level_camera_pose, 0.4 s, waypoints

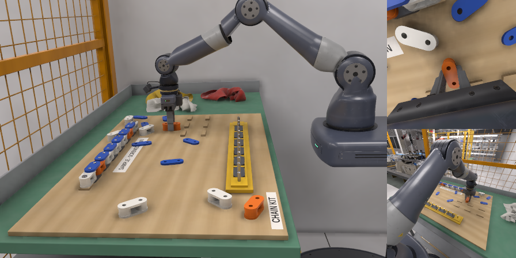R -100 395 1365, 0 100 0, 7 0 100, 27. Base. Camera 422, -1 29 96, 100 5 0
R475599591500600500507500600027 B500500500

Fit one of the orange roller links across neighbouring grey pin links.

R475586591500600500508500600000
